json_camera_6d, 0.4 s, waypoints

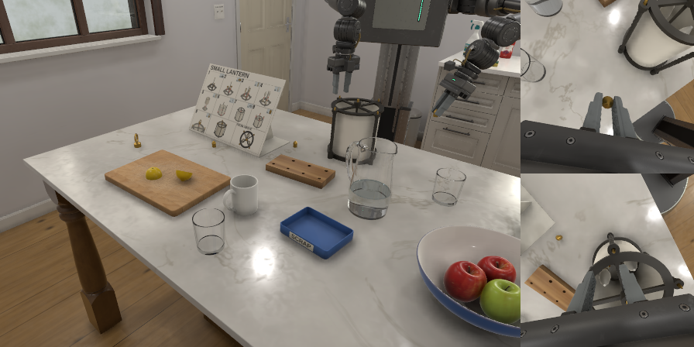R 301 -312 1374, 0 87 49, 91 -21 36, 38. L 595 -209 1236, -48 79 40, -7 -48 87, 16. Base. Camera 622, 0 -87 -48
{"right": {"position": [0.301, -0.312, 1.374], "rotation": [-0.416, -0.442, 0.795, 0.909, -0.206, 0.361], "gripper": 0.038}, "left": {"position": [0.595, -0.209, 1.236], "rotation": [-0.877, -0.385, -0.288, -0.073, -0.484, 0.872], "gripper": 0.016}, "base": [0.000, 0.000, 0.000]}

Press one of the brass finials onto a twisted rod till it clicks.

{"right": {"position": [0.209, -0.343, 1.477], "rotation": [-0.319, -0.462, 0.827, 0.948, -0.163, 0.275], "gripper": 0.038}, "left": {"position": [0.462, -0.235, 1.234], "rotation": [-0.876, -0.457, -0.154, 0.099, -0.484, 0.870], "gripper": 0.000}, "base": [0.000, 0.000, 0.000]}
